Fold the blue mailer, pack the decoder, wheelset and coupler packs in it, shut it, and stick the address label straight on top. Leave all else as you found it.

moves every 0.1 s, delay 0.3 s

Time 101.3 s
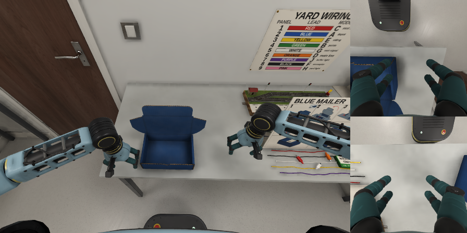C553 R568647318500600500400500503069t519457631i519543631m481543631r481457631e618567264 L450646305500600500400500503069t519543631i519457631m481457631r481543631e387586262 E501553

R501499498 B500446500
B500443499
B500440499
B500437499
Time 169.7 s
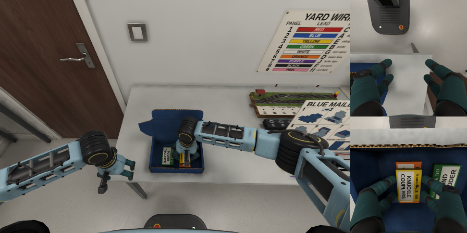C553 R511667320500600500400500503049t519468631i519533631m481533631r481468631e577589288 L448647294500600500400500503066t519541631i519459631m481459631r481541631e383585253 E501553

R500487499 L500500505497494496500
R500472498 L499500510494488492500t500499500i500501500m500501500r500499500
R502455493499502501500 L499501515492484489500
R504446488497504503500 L499500517492482488500
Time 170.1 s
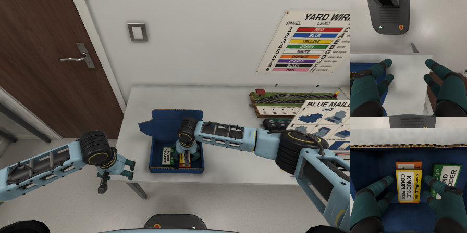C553 R511667320500600500400500503059t519462631i519538631m481538631r481462631e577589288 L448647294501600500400501502066t519541631i519459631m481459631r481541631e383585253 E501553

R510457488493509507500 L499500517492482488500
R515475491490513510500 L499500516492481488500t500499500i500502500m500501500r500498500
R518488494488516512500 L499500516492481488500i500501500r500499500
R518491495487517512500 L499501516492481488500
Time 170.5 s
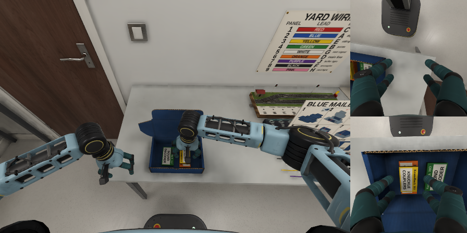C553 R512654318499600499400499505059t519462631i519538631m481538631r481462631e581585288 L448647298512599493402511486064t519540631i519460631m481460631r481541631e383585253 E501553

R518492495487517512500 L499501517492482488500
R517493496488517513500 L498501516492482488500m500501500r500499500
R517495496488517513500 L498501516492482488500
R517495496488517513500 L499501516492482488500
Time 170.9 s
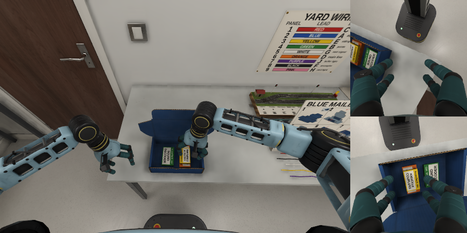C553 R516647315485598489403488522059t519462631i519538631m481538631r481462631e591584284 L448647304528595487410522463063t519539631i519460631m481460631r481540631e383585253 E501553

R517496496488517512500 L499500516492482488500
R516498497488517512500 L499501516492482488500t500499500i500502500m500501500r500498500
R515500497488517513500 L498501516492481488500i500501500r500499500
R514501498488517513500 L499501515492481488500
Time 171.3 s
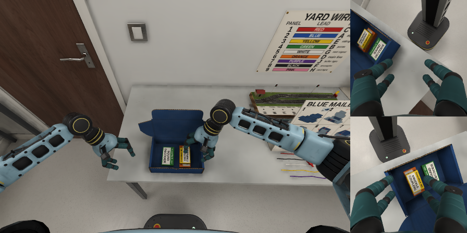C553 R521645314467592480413478543059t519462631i519538631m481538631r481462631e599585278 L447647310544588485424529442063t519539631i519460631m481461631r481539631e384587253 E501553

R513501499488516513500 L499501515492481488500
R512502500488516512500 L499501515492482488500t500499500i500502500m500501500r500498500
R511504500488516513500e509501486 L498502516492482488500i500501500r500499500
R511506500488517512500 L498501516492482488500
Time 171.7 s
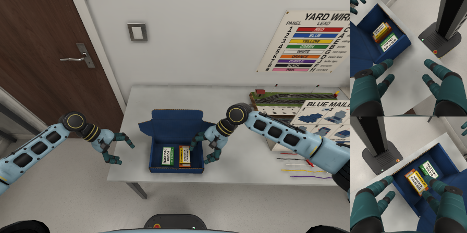C553 R526645313449583476427474563059t519462631i519538631m481538631r481462631e605585271 L447648316560579488443531424061t519539631i519461631m481461631r481538631e386589253 E501553

R510507501488517513500 L499501515492481488500
R509507502488517512500 L500501515492481488500t500499500i500501500m500501500r500499500
R508509502488517513500 L499501515492481488500
R507510503489517512500 L499502516492482488500
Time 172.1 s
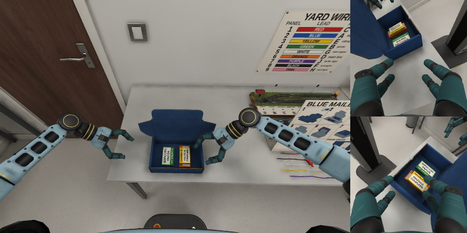C553 R529646313433570476445475580059t519462631i519538631m481538631r481462631e608585265 L447648322572569494465529411059t519538631i519462631m481462631r481538631e388592253 E501553

R507512503489517513500 L499502517492482488500
R506512504489517512500 L500502517492482488500t500499500i500501500m500501500r500499500
R506512504488517512500 L500501518492481488500
R506511503488517512500 L500501519492481488500m500501500
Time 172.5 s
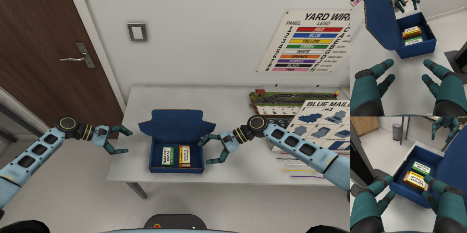C553 R532648314419556482466480592059t519462631i519538631m481538631r481462631e609588261 L447648328581558505490523403058t519537631i519463631m481462631r481537631e391596252 E501553

R506511503488517513500 L500501519492481488500
R506511502489516512500 L501501522492481488500t500499500i500501500m500501500r500499500
R504508502492511508500 L503501536493483490500
R502504500496506504500 L507500549495488493500m500501500
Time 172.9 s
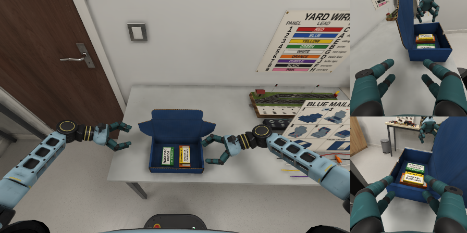C553 R534652316410542492487490599059t519462631i519538631m481538631r481462631e607592257 L447649335587547518514512402057t519536631i519463631m481463631r481536631e394599252 E501553

L526500544498497497500
L544499529500505499500
L541499512500507501500
L524498503
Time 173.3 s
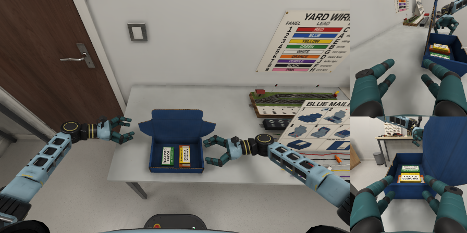C553 R535654318405531502502500600059t519462631i519538631m481538631r481462631e605596255 L448649347587538531533501406056t519536631i519464631m481464631r481536631e400603257 E501553

hold
R499499499
hold
hold
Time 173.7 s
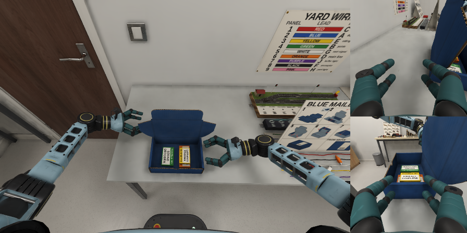C553 R535655317405531503503501600059t519462631i519538631m481538631r481462631e605596253 L460649353589538526528499404055t519536631i519464631m481464631r481536631e408603266 E501553

hold
R495507499
R490515500
R491520500
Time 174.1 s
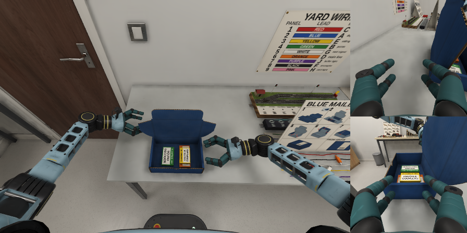C553 R535655317405531503503500600059t519462631i519538631m481538631r481462631e605596254 L460649354589538526528500404055t519536631i519464631m481464631r481536631e408603267 E501553

R496519500 L500500496
R500512499 L501500484500502500500
R501508498 L502500469500504500500e486501479
L506500462500511500500e486500483
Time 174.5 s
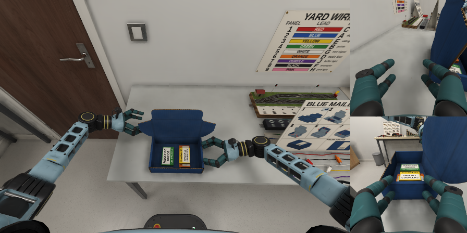C553 R533659318405531502503500600059t519462631i519538631m481538631r481462631e602598255 L460649354589538526528500404055t519536631i519464631m481464631r481536631e408603267 E501553

L513500463500518499500t500499500i500502500m500502500r500498500
L526499473500523499500t500501501i500501500m500501500r500499500
Rt499499501 L536499482500523500500t500500501
Rt498499501 L535499491500516500500t500497500i500506499m500506499r500494499
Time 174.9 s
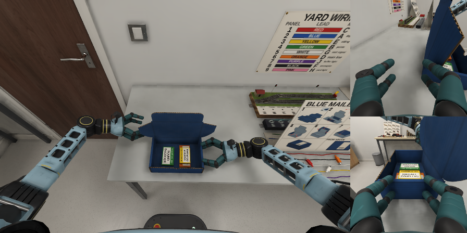C553 R533660319404529503502499600059t519463631i519538631m481538631r481462631e600600257 L461649346590538522524500403054t519535631i519464631m481464631r481536631e405604262 E501553

Rt498500501i500501501 L528499496t500499500i500505500m500505500r500495500
L521500499t500496499i500507499m500507499r500493499
Rt498500500 L518500499t500491499i500513498m500513498r500487498
L514500500t500485497i500520495m500520495r500480495
